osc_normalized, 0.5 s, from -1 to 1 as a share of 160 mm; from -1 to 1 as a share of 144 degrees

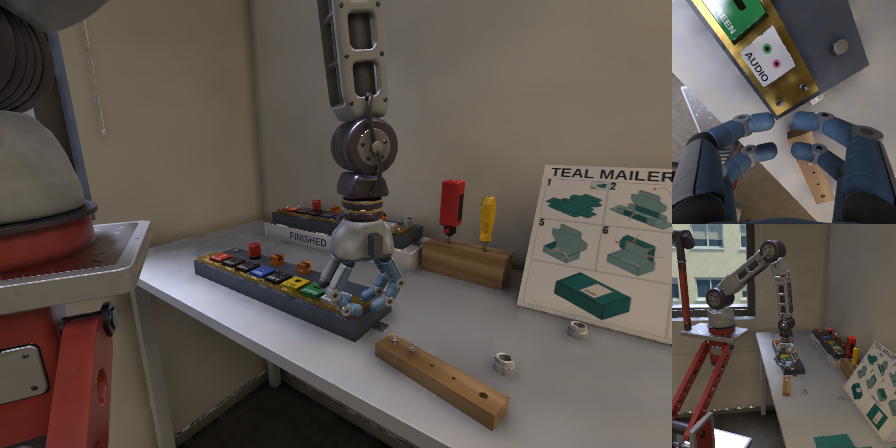R 194 -416 62, 0 0 -100, -5 -100 0, 17, tips 18 -16 130, 18 17 130, -18 15 130, -18 -15 130. Camera -221 -188 324, 88 -39 -25, -41 -91 -1

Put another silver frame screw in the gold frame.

[-0.529, -0.223, -0.035, -0.001, -0.001, 0.153, 0.72, 0.000, 0.000, 0.000, 0.000, 0.000, 0.000, 0.000, 0.000, 0.000, 0.000, 0.000, 0.000]
